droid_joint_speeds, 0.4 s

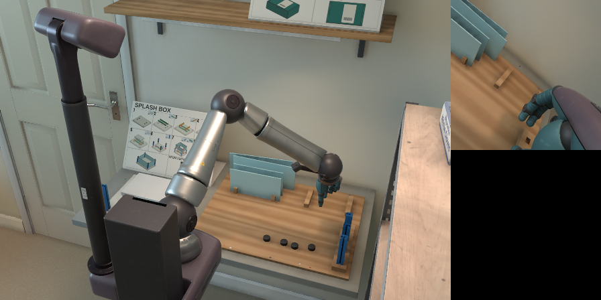R joints 9 56 -54 92 -86 -63 76, 519 -319 194, 0 1 -100, 100 7 0, 34, tips 15 22 124, 23 71 126, 6 71 125, -10 40 66, -22 39 59. Torso joints 787. Base. Camera -816 -474 1202, 80 30 -53, 35 -94 -1

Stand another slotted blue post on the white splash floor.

[0.38, 0.28, 0.05, -0.56, -0.01, -0.05, 0.23, 0.64, 0.000, 0.000, 0.000, 0.000, 0.000, 0.000, 0.000, 0.000, 0.000, 0.000, 0.000, 0.000, 0.000, 0.000, 0.000, 0.000, 0.000, 0.000, 0.000]
